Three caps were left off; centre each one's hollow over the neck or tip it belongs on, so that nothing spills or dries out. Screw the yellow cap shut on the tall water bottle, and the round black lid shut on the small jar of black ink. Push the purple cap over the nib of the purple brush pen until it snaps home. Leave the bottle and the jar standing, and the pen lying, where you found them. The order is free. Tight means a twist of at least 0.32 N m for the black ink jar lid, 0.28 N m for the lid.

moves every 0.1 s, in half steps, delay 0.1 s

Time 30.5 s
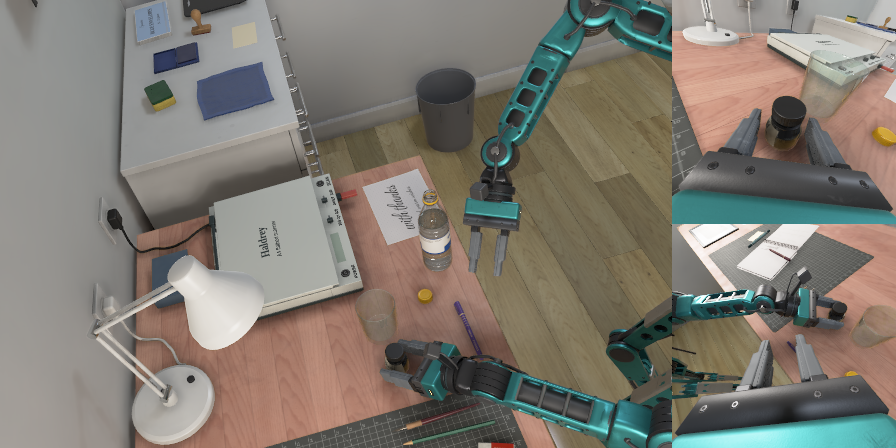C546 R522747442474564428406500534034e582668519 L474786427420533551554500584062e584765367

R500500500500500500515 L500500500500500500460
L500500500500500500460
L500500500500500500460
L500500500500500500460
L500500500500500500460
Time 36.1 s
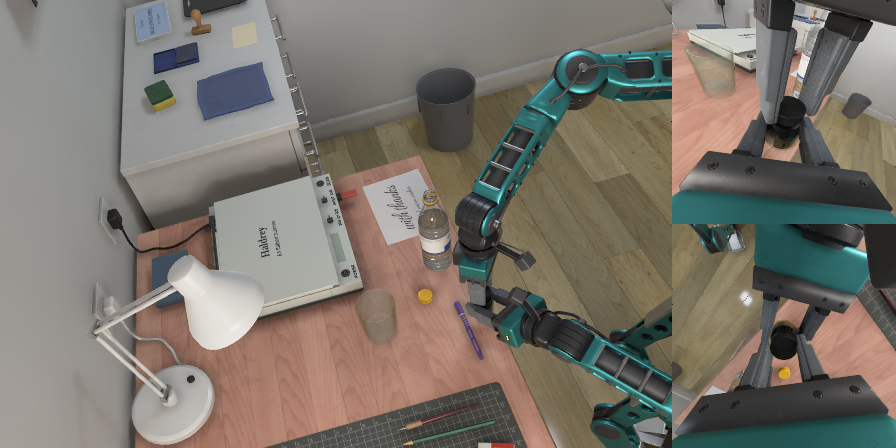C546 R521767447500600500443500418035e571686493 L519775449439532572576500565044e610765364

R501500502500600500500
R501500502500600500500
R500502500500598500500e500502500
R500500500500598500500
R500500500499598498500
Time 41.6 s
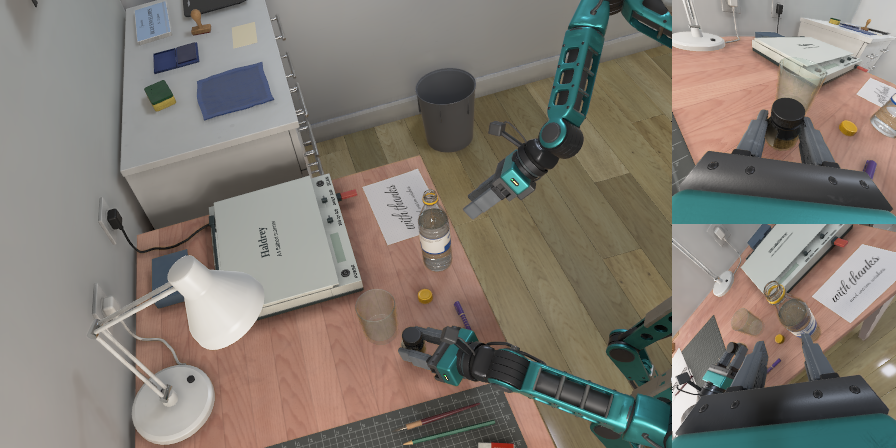C546 R522743485420560493515531594048e602675545 L480780430423533554557500582044e588767369

R507486539521452527500e606620583 L473514487500494500500
R507488544521456527500e602598557 L484518490e495500507
R506486547522456529500e585550535 L492518494e493500495
R507486542521458527500e566516522 L496516498e494498490
R506488532514468519500e543502513 L500512500e496498495
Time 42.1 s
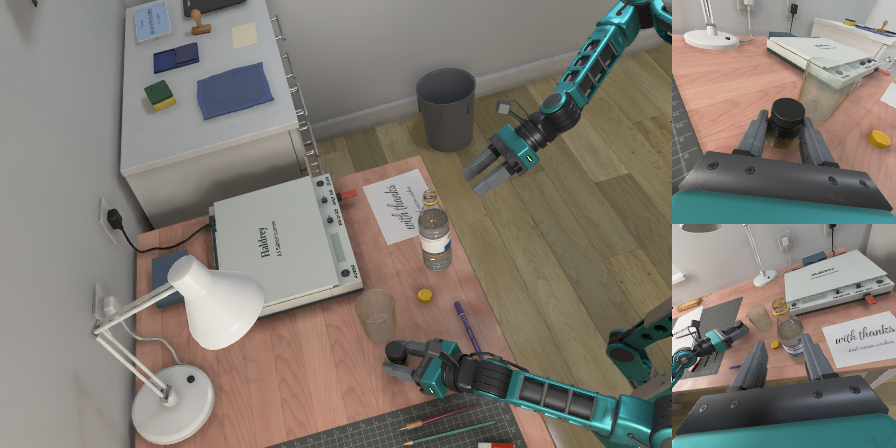C546 R523739497416542466467508594048e626694560 L474784427421533551554500584044e585766369

R505494522508480512500e524498506 L500508500e499498498
R502496509e510500502 L500506500
R501498502501498502500
R500500500
hold
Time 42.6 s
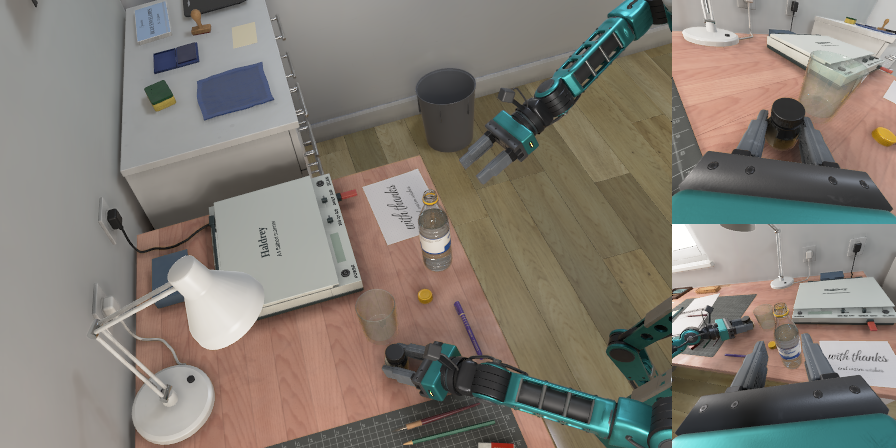C546 R525738501417537458454500589048e630694560 L474786427421533551554500584044e585766369

R499500498500500500534 L501500502500500500518
hold
R500500500
hold
hold
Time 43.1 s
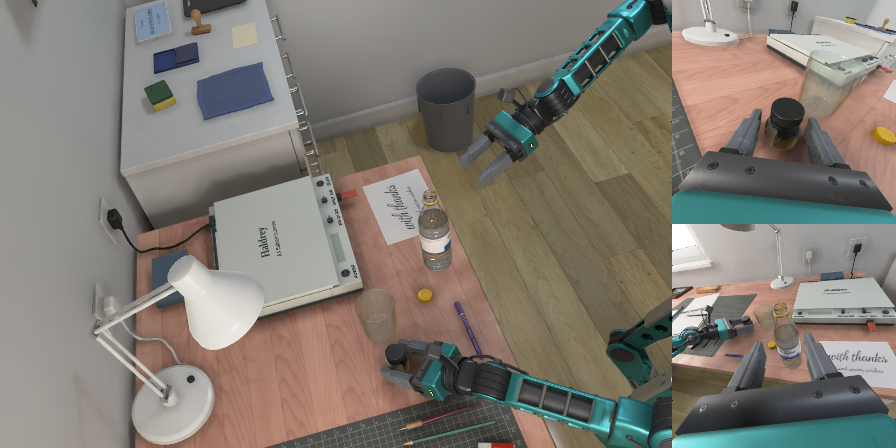C546 R524738500417537458454500589063e629694560 L474786427421533551554500584062e585766369

hold
hold
hold
L502500499
L508492493
L516482488
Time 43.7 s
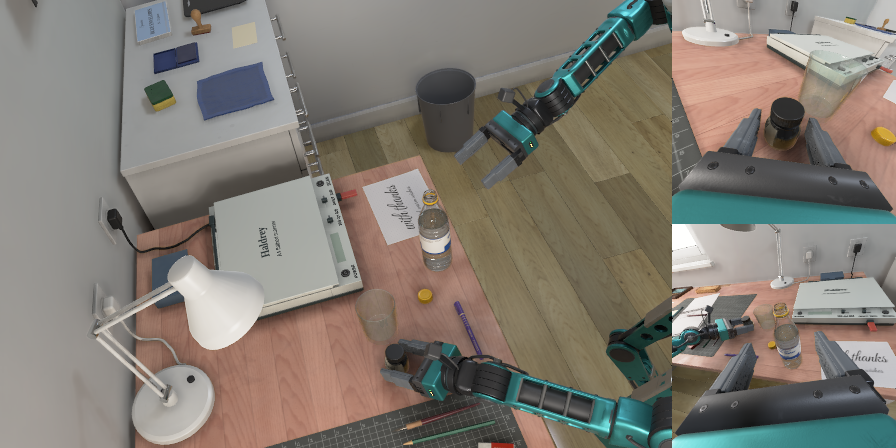C546 R524738500417537458454500589082e629694560 L474786427421533551554500584062e586766368

L534466481500498497500
L548452479505498490500
L550456499512494471500e534510524
L541470523521488450500e510512560
L533478538526486441500
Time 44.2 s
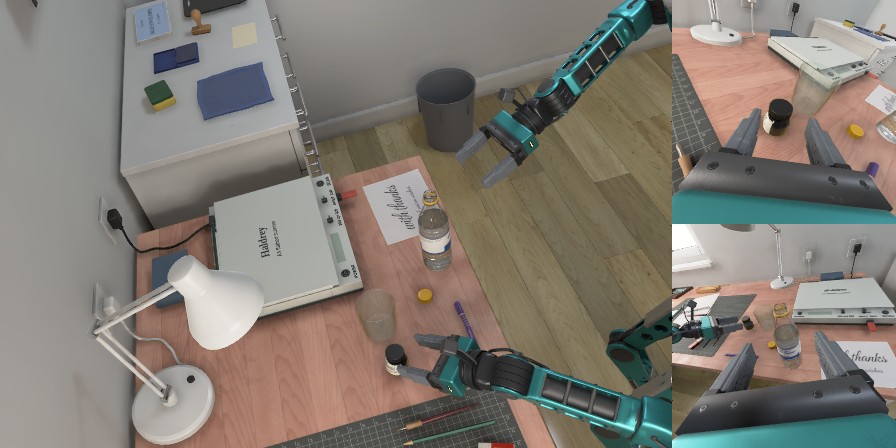C546 R524738500417537458454500589082e629694560 L485776425425542551550486585062e594768374

L529484543527486440500
L528488545524484439500
L526488549522484439500
L524492556515480437500e441486545
L521500561505478438500e425480523
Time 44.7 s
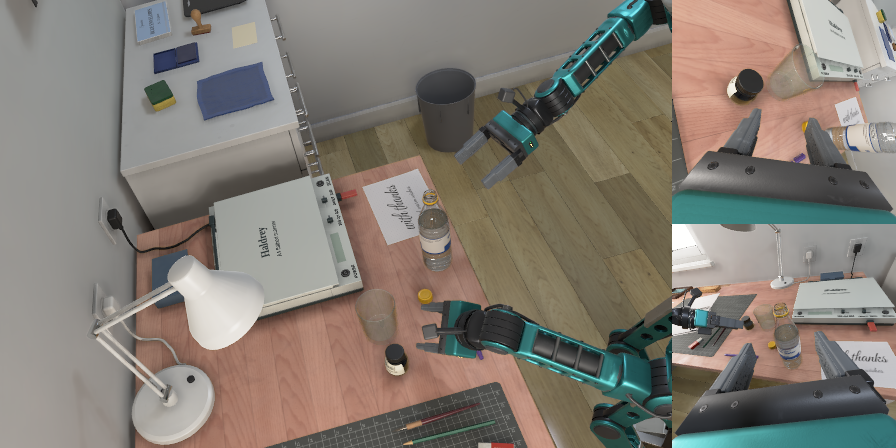C546 R524738501417537458454500589082e629694560 L493772437449567554516446583062e583766392

L514508565492476441500e412472523
L506512569480474443500e400458528
L499518567468474448500e391440533
L495522562459474456500e396426548
L492522555459478464500e413420562
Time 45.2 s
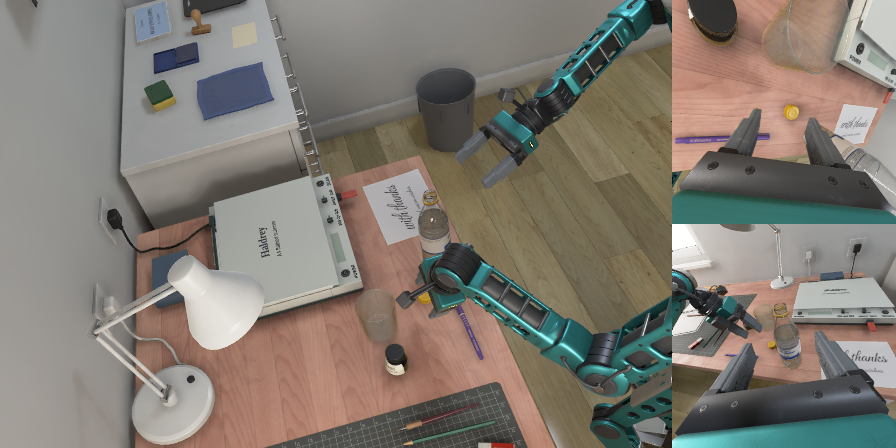C546 R524738500417537458454500589082e629694560 L495775456481594529469466589062e556753401

L491518548461484470500e433416569
L495514534470490478500e453428556
L496508520481492487500e473448536
L498504510
hold
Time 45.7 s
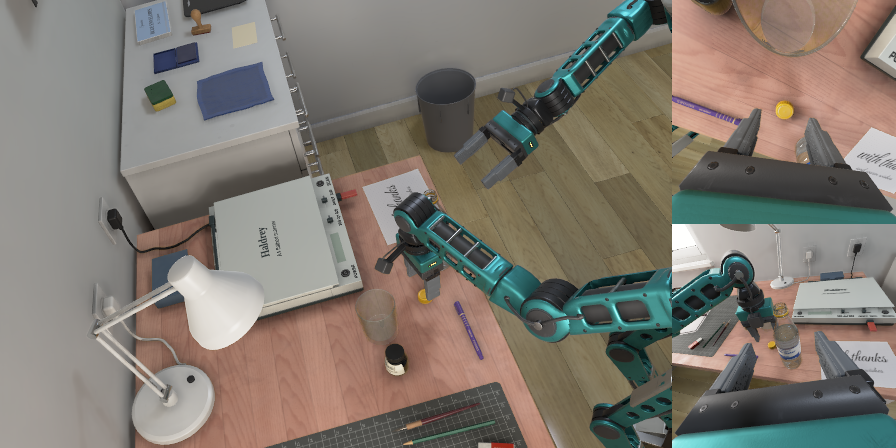C546 R524738500417537458454500589082e629694560 L493779465500600500454500589062e544736414

hold
L500500500500500500500
hold
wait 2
L500510500500500500486
L499522498e498502491
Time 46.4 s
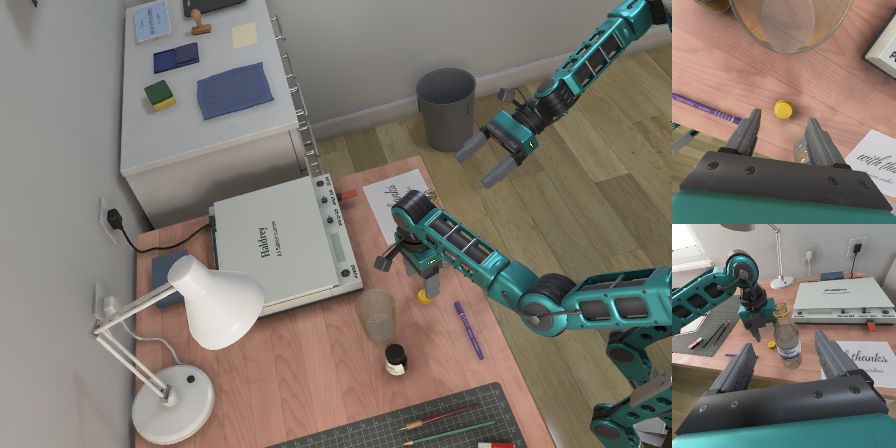C546 R524738501417537458454500589082e629694560 L493779466500600500454500589062e545736414

L500538497e497504487
L500548497e497504487
L502542499e498502491
L500526500e498500494
L500512500
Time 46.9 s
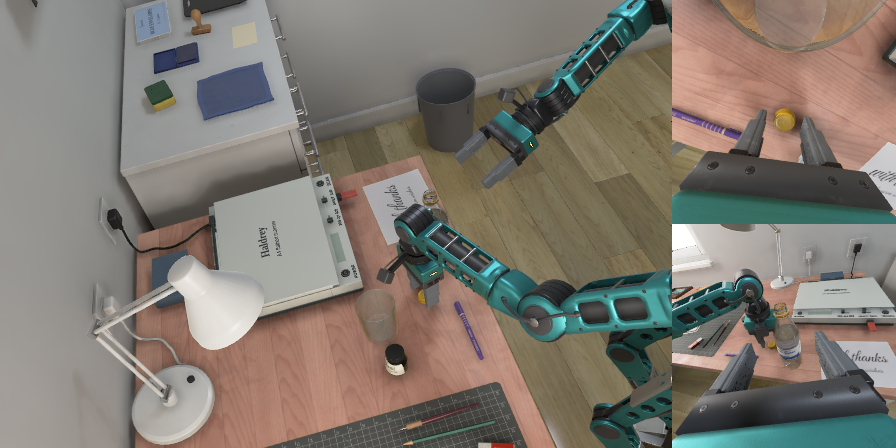C546 R524738500417537458454500589082e629694560 L494789465500600499454500589048e544737412

hold
hold
L500500500502500499460
L500500500502500499460
L500500500500500500460
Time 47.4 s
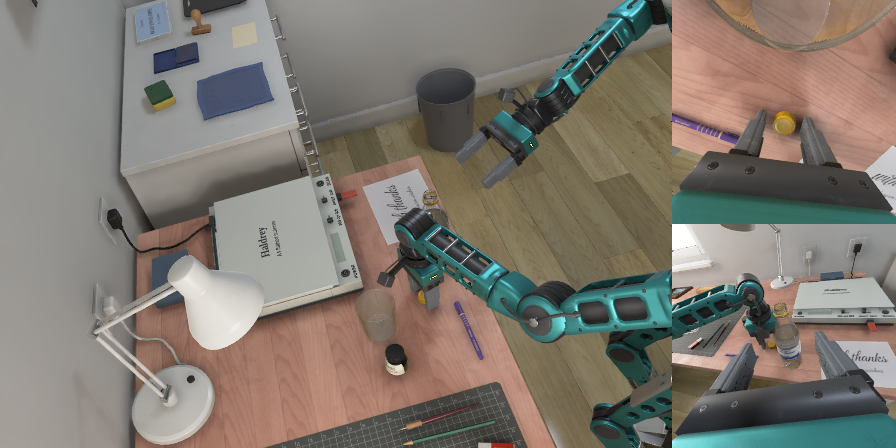C546 R524738500417537458454500589082e629694560 L493790465500600500454500589047e544737411

L500500500500500500460
L500500500500500500462
hold
L500498500
L500486500
